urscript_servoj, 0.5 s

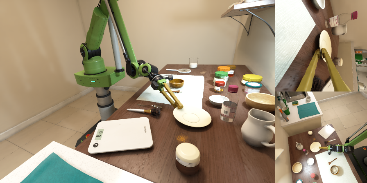R joints -72 47 161 -27 34 121, 353 769 29, 49 72 -50, 27 42 87, 1. Torso joints 182. Camera 900 858 357, -81 -43 -40, -43 90 -10
servoj([-1.2648, 0.8278, 2.8173, -0.4762, 0.5872, 2.1039])
rq_move(252)
set_torso([0.182])

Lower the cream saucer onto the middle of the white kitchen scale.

servoj([-1.2656, 0.7693, 2.7718, -0.4771, 0.5872, 2.1046])
rq_move(255)
